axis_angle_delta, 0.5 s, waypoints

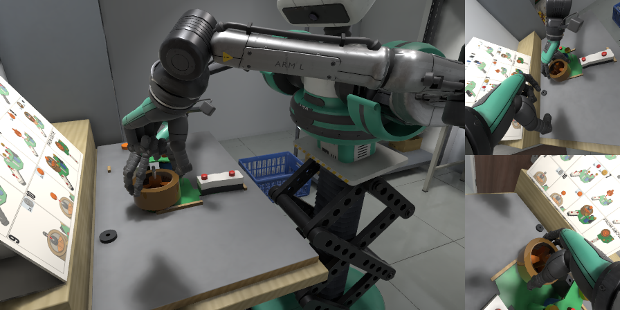R 528 20 82, 2 8 -100, 91 42 5, 96, tips 15 -11 123, 21 106 124, 4 107 125, -13 105 122, -28 101 104. L 527 199 212, 1 -1 -100, -35 94 -1, 37, tips 15 -11 113, 15 -83 114, 7 -44 74, -10 -40 66, -21 -39 60. Base. Camera 587 643 440, -33 -84 -43, -93 36 -1

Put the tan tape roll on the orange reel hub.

right position: 0.0 -0.1 -0.4; rotation: -0.24 -0.91 -0.34 0.1; gripper: 9.1; thumb: 0.0 0.3 0.1; index: 0.0 -0.1 0.1; middle: 0.0 -0.1 0.1; ring: 0.0 -0.1 0.0; little: 0.0 0.0 0.0
left position: 0.0 0.0 0.0; gripper: 3.7; thumb: -0.1 0.0 0.0; index: 0.0 0.0 0.0; middle: 0.0 0.0 0.0; ring: 0.0 0.0 0.0; little: 0.1 0.0 0.0
base: 0.0 0.0 0.0
